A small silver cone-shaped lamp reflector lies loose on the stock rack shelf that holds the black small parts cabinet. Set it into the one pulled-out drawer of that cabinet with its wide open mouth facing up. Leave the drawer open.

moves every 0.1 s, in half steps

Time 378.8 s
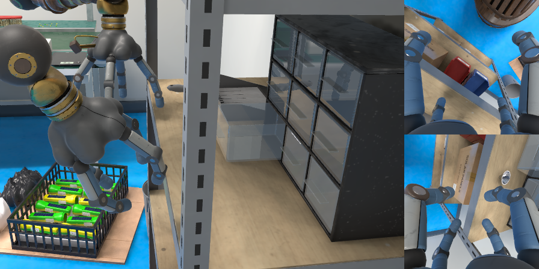C526 R474600418548583529586463464083t500443679i546500679m500546679r454500679e344557361 L449605518502599484400502498195t500610679i610500679m500390679r390500679e371551597

R517486520509498479500t500513499i487500499m500487499r513500499
R518486519509498479500t500513499i493500499m500493499r507500499
R518486519509498481500t500513500i494500500m500494500r506500500
R518486519509498481500t500512500
R516488518509498481500t500502499i493500498m500493498r507500498e490498501
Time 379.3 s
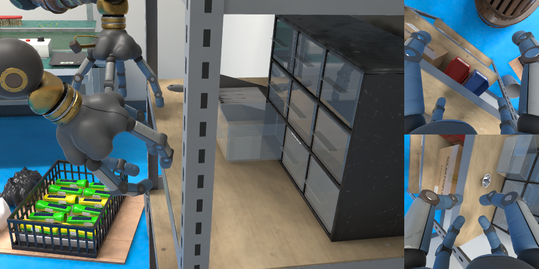C526 R480596424562570536578451462051t500464679i534500679m500534679r466500679e340557362 L449605518502599484400502498195t500610679i610500679m500390679r390500679e371551597

R514490514506500483500t500501500i499500500m500499500r501500500e492496499
R510492513506500487500t500503500i496500499m500496499r504500499
R509492511504500488500t500511497i488500495m500488495r512500495
R507494509503498490500t500501500i502500500m500502500r498500500
R505494507503498490500t500499501
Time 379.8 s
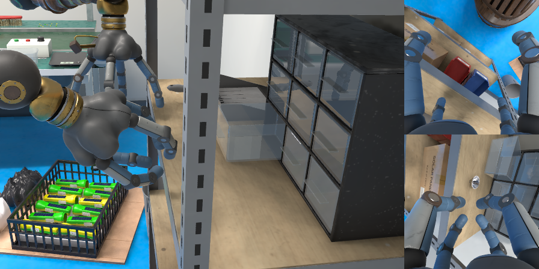C526 R484593427569561540573444460041t500468678i529500677m500529677r471500677e338556363 L449605518502599484400502498195t500610679i610500679m500390679r390500679e371551597

R503494504
R501496504503500496500
Ri501500501m500501501r499500501
hold
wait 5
R496498499
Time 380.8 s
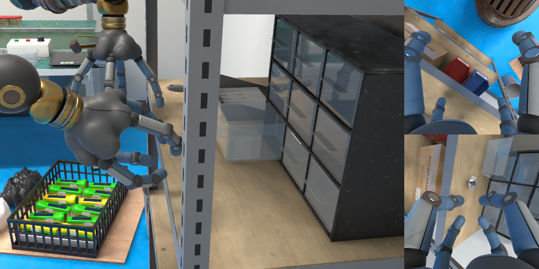C526 R485593428570559541571443459048t500466679i534500679m500534679r466500679e338556363 L449605518502599484400502498195t500610679i610500679m500390679r390500679e371551597

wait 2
R498498502
hold
Re498510518
Re491518535
Re488520545
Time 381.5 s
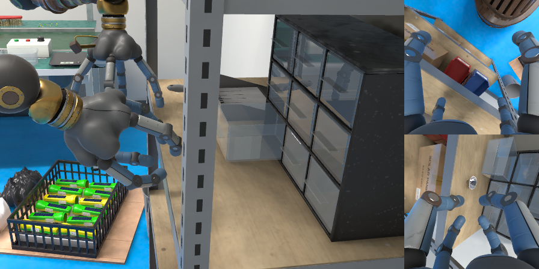C526 R485593427570559541571443459048t500466679i534500679m500534679r466500679e336558366 L449605518502599485400502498195t500610679i610500679m500390679r390500679e371551597

Re490520547
Re492520547
Re494520548
Re494518546
Re496516546
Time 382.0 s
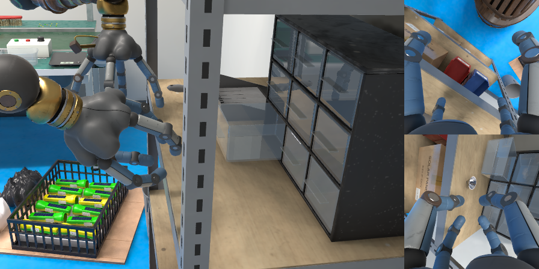C526 R485593428570559541571443459048t500466679i534500679m500534679r466500679e333562378 L449605518502599484400502498195t500610679i610500679m500390679r390500679e371551597

Re496516546
Re498514544
Re498514542
Re500512542
Re501512540
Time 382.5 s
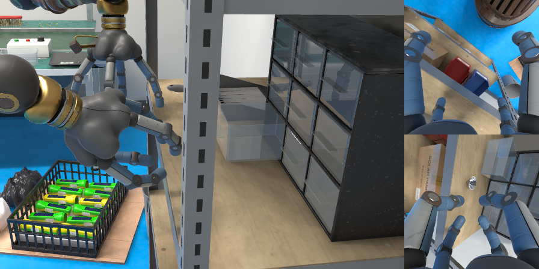C526 R485593428570559541571443459048t500466679i534500679m500534679r466500679e332566390 L449605518502599484400502498195t500610679i610500679m500390679r390500679e371551597

Re501510538
Re501510534
hold
hold
hold
hold
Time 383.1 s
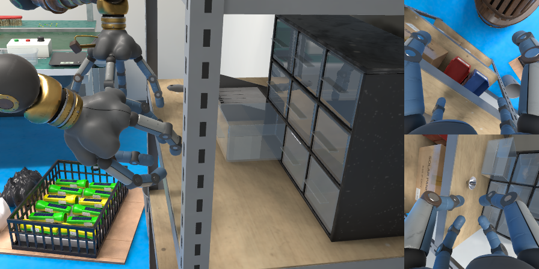C526 R485593428570559541571443459048t500466679i534500679m500534679r466500679e332567396 L449605518502599484400502498195t500610679i610500679m500390679r390500679e371551597

R501502504499502504500
R509504509498504512500
R518506517499506520500
R525508524498508528500
R529510528498510532500
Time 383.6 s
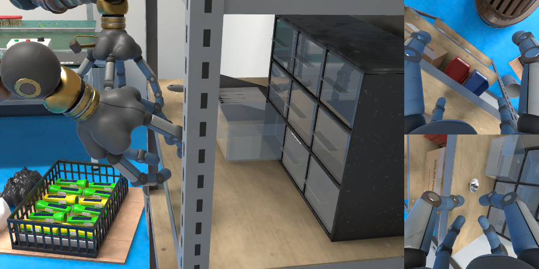C526 R488595431563568537577453457048t500466679i534500679m500534679r466500679e342571401 L449605518502599484400502498195t500610679i610500679m500390679r390500679e371551597

R530510530497510534500
R530510530499512536500
R531512528499512536500
R531512528497510536500
R531510528497510536500
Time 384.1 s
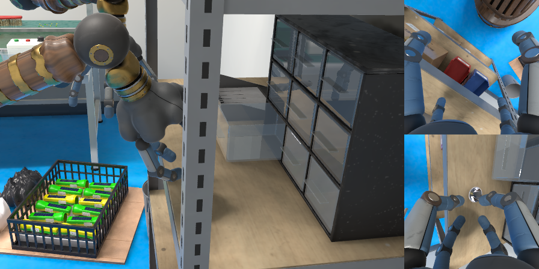C526 R496599439541586531583479449048t500466679i534500679m500534679r466500679e369573415 L449605518502599484400502498195t500610679i610500679m500390679r390500679e371551597

R531510526497510534500
R527510524498510532500
R520506519499506524500
R513502512498504514500
R503500504499502506500
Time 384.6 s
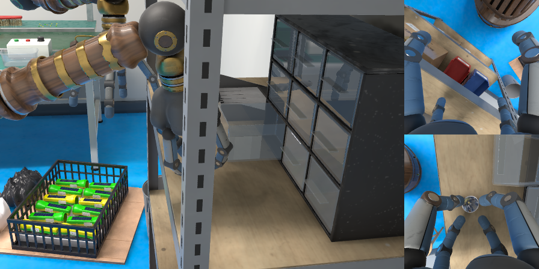C526 R503602445520594528582499443048t500466679i534500679m500534679r466500679e389570427 L450605518502599484400502498195t500610679i610500679m500390679r390500679e370551597

hold
hold
hold
hold
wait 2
R498498498
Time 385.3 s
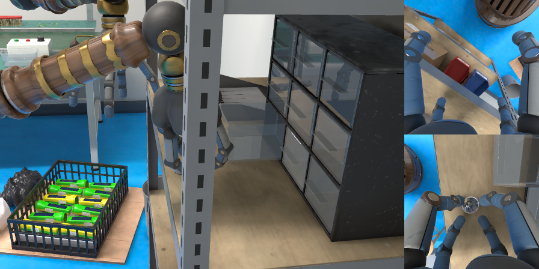C526 R503602445520594528582500443048t500466679i534500679m500534679r466500679e390570427 L449605518502599484400502498195t500610679i610500679m500390679r390500679e370551597

hold
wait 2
R500504500496500503500
R500508500493500505500
R499514504491500507500
R499518504489500509500
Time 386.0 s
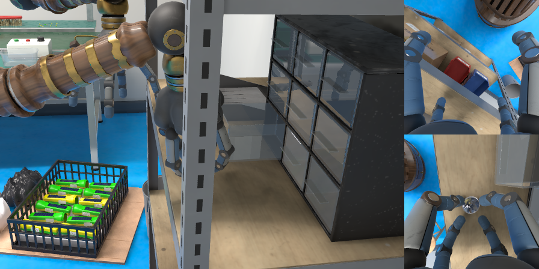C526 R503604445516596524582500443048t500466679i534500679m500534679r466500679e392569428 L449605518502599484400502498195t500610679i610500679m500390679r390500679e370551597

R500518502491500505500
R498516500496500501500
R496512497
R496506497
hold
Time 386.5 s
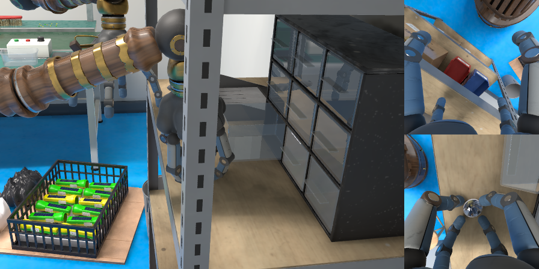C526 R503608445514597520582500443048t500466679i534500679m500534679r466500679e392569429 L449605518502599484400502498195t500610679i610500679m500390679r390500679e370551597

hold
Rt500503500i497500500m500497500r503500500
Rt500505500i495500500m500495500r505500500
Rt500505500i495500500m500495500r505500500
Rt500501500i497500499m500497499r503500499
Rt500502500i497500499m500497499r503500499
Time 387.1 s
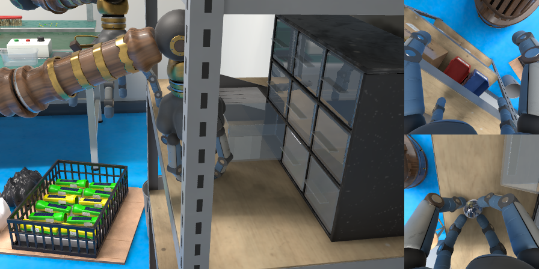C526 R503608445514597520582500443039t500471679i529500679m500530679r471500679e392569429 L449605518502599484400502498195t500610679i610500679m500390679r390500679e370551597

Rt500502499i497500499m500497499
hold
Rr501500500
Rm500497499
R498498500
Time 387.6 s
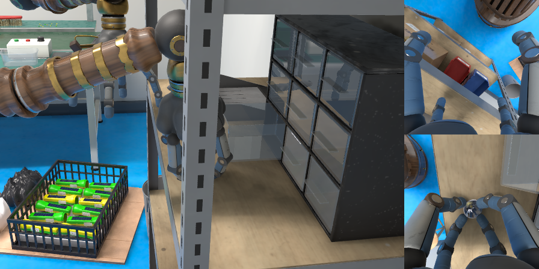C526 R503608445514597520582500443038t500471679i527500678m500529679r473500678e392569429 L449605518502599484400502498195t500610679i610500679m500390679r390500679e370551597

R498494500
R500488500
R501478506506500497500
R502470512513500492500
R506464519520500487500
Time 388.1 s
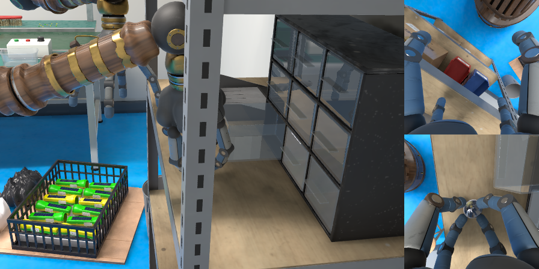C526 R504603447518595526582500443038t500471679i527500678m500529679r473500678e392569429 L449605518502599484400502498195t500610679i610500679m500390679r390500679e370551597

R507460523525500481500
R508460527529500480500
R510460530531500480500
R512460530531500480500
R510460530531500478500
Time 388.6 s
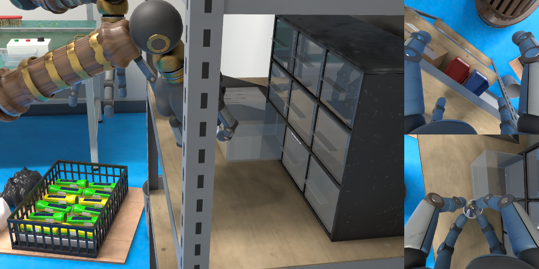C526 R508592456534580549582500442038t500471679i527500678m500529679r473500678e386571425 L449605518502599484400502498195t500610679i610500679m500390679r390500679e370551597

R510460532531500478500
R510462530531500480500
R512462530529500480500
R516466532525500481500
R529476538
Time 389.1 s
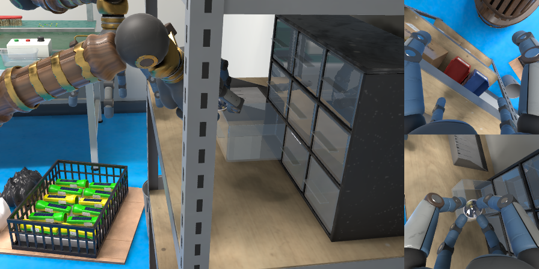C526 R512581466546559566582500443038t500471679i527500678m500529679r473500678e380572422 L449605518502599484400502498195t500610679i610500679m500390679r390500679e371551597

R545486544501502496500
R556496548488502502500
R560504548479502509500
R553514541476500515500
R538522531476498517500
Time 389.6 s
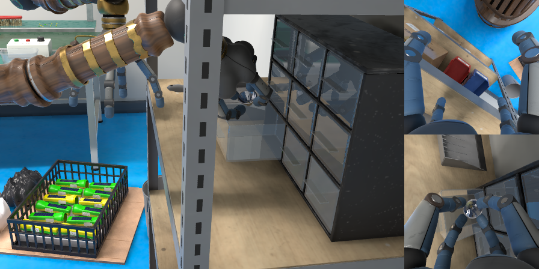C526 R528584478541571557582498443038t500471679i527500678m500529679r473500678e397567433 L450605518502599484400502498195t500610679i610500679m500390679r390500679e371551597

R524528519475498521500
R513530512473496523500
R507530509475494523500
R503528508477494521500e552466535
R499520506482496516500
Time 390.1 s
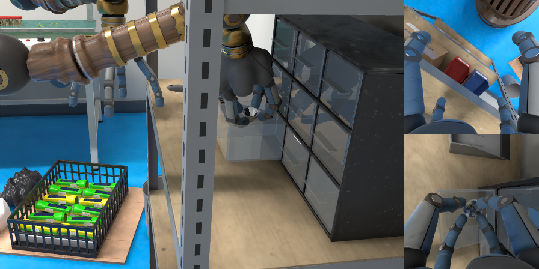C526 R530593481523589541585503447038t500471679i527500678m500529679r473500678e413559442 L449605518502599484400502498195t500610679i610500679m500390679r390500679e370551597

R497510504489496509500
R496504499494498503500
hold
hold
hold
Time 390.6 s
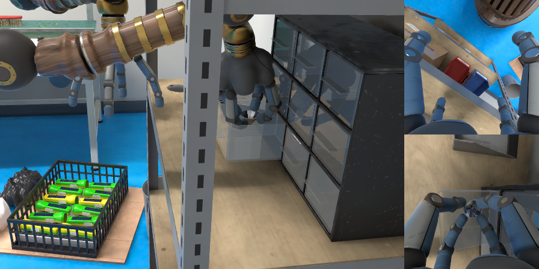C526 R530594481520591537585502448038t500471679i527500678m500529679r473500678e415557444 L449605518502599484400502498195t500610679i610500679m500390679r390500679e370551597

R500504500497500504500
R500510500493500507500
R500518502491500509500
R498520502488498511500
R496520499490500511500
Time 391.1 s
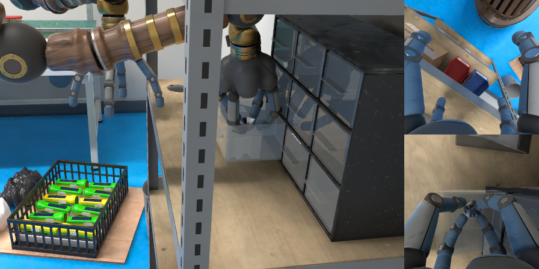C526 R530599482512595530585505448038t500471679i527500678m500529679r473500678e419554446 L449605518502599484400502498195t500610679i610500679m500390679r390500679e370551597

R497518496493502507500
R496514497497500508500
R496512497499500508500
R498512498501502506500
R498512498501502506500
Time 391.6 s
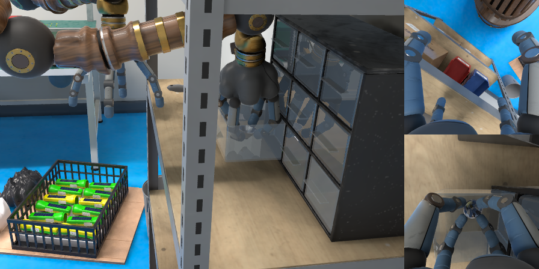C526 R529603482506596528584510447038t500471679i527500678m500529679r473500678e422552446 L449605518502599484400502498195t500610679i610500679m500390679r390500679e370551597

R498510498503500506500
R498508498505500507500
R498508498503502506500
R500506498503502504500
R500504498
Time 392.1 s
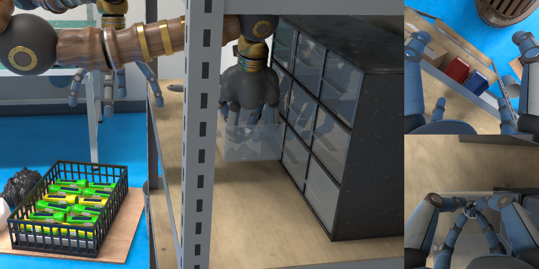C526 R529605482503595531583515447038t500471679i526500678m500529679r474499678e424551446 L449605518502599484400502498195t500610679i610500679m500390679r390500679e370551597

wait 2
Rt500501500m500499499
R501500496t500501500m500499500
Rt500499500i501500500m500501500r499500500
Rt500498500i502500500m500502500r498500500
Rt500497500i503500500m500503500r497500500
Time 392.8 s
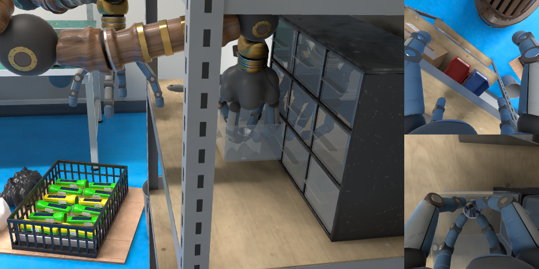C526 R529605482503595531583515447039t500471679i526500678m500530679r474499678e424551446 L449605518502599484400502498195t500610679i610500679m500390679r390500679e370551597

Ri504500500r496501500
Rt500496500r495501501
Rt500495500i506501501r494502501
R501498496500500502500t500494501r493502502
R501494496498500500500t500492502i508501502
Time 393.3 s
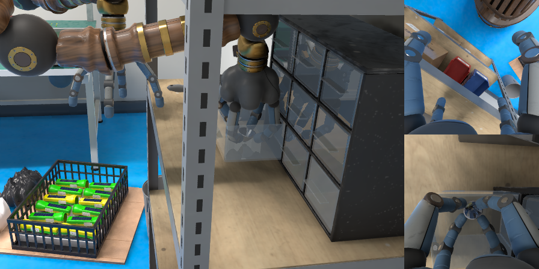C526 R529605482503595531583514447040t500472677i526499677m500532679r474497677e424551446 L449605518502599484400502498195t500610679i610500679m500390679r390500679e370551597

R501490496496498497500t500491502r492503502
R501484496495498493500t500491502i509501502r491504502
R500478498495498491500t500490503i510501503m499501500
R498472498497496490500t500490503r491505502
R498466498504496488500r492505502
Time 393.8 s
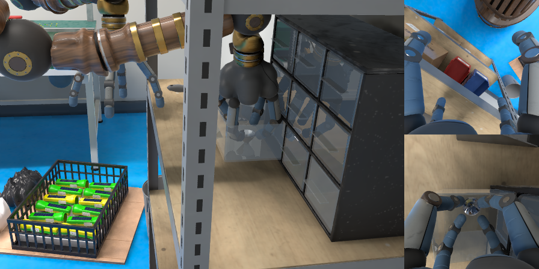C526 R530602481510595528585507447047t500465679i530501678m499533679r471498678e420553446 L449605518502599484400502498195t500610679i610500679m500390679r390500679e370551597

R498462498510498487500
R499460494516502486500t500499500r494503501
R495462489522504483500t500505499i501499500m500499500
R496464487525504479500t500506499i496499499r499500500
R494466485527506477500t500505499r503498500
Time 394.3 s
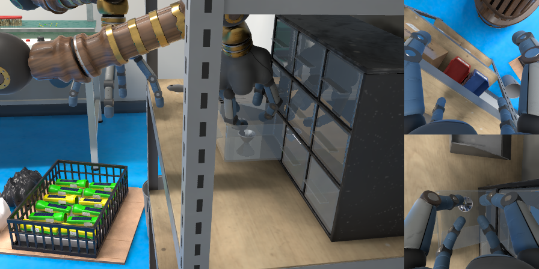C526 R530591481526587542584501446047t500466679i534500679m499532679r464502679e412559442 L449605518502599484400502498195t500610679i610500679m500390679r390500679e370551597

R490464485528506475500i498500500
R482464483528506473500t500497500i503500500m501504500r500498500
R464464479526504475500t500491500i509500500m501509500r493499500
R445466470523504477500t500488500i512500500m500512500r489499500
R424472464519504478500t500492500m500509500
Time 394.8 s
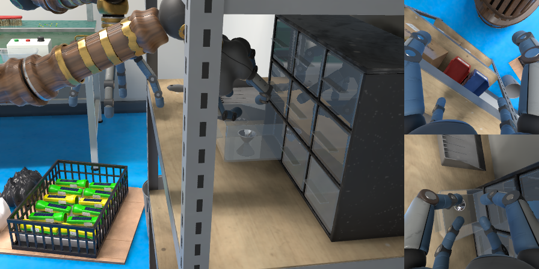C526 R524581476546567558581496441061t500459679i539500679m500540679r461500679e393569431 L449605518502599484400502498195t500610679i610500679m500390679r390500679e370551597

R407480457517502482500
R399486458512502487500
R396492462507500493500
R395496468503500496500
R395496468501500496500
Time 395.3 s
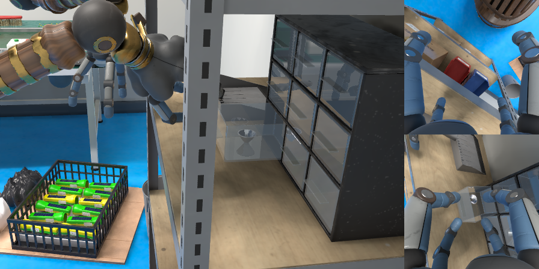C526 R498576466554557562579492439069t500456679i544500679m500544679r456500679e363573412 L449605518502599484400502498195t500610679i610500679m500390679r390500679e370551597

R395496468
R399496468500500498500e402480430
R417498475
R440498482
R469500490
